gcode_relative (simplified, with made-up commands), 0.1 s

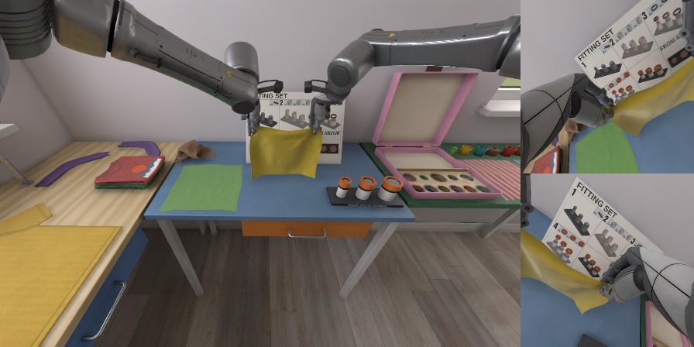R 735 -184 973, 0 0 -100, 100 -1 0, 0, tips 18 46 133, 25 61 135, 7 59 134, -11 46 60. L 735 24 973, 0 0 -100, -100 1 0, 0, tips 19 -52 131, 29 -60 136, 5 -54 133, -11 -47 60. Base. Head 0 38. Camera 142 -1 1256, 78 0 -62, 0 -100 0

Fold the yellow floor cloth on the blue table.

T1 G91 G1 X-1.0 Y0.1 Z2.8
T2 G91 G1 X0.1 Y-0.2 Z1.5
